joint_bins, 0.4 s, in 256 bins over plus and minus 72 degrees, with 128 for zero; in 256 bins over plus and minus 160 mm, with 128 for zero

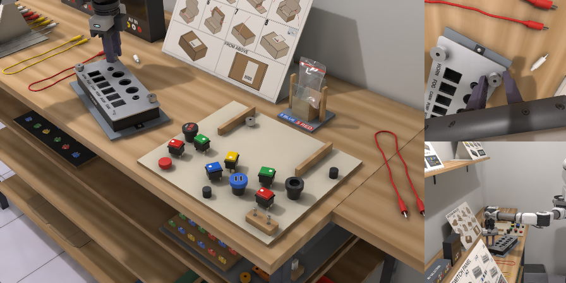R joints -70 96 92 90 84 88 48, 746 237 67, 0 0 -100, 93 37 0, 28. Torso joints 631. Base. Camera -36 -823 736, 59 54 -60, 66 -75 -4

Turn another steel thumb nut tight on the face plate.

128 131 131 128 125 125 42 66 128 128 128 128
